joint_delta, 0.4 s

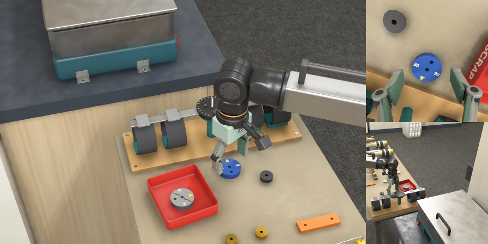R joints 32 91 172 175 0 -91 29, 731 -432 40, 0 0 -100, 88 47 0, 70. Torso joints 560. Camera 1038 400 975, -17 -71 -68, -97 25 -2

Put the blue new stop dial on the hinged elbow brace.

R500484500500500516500500
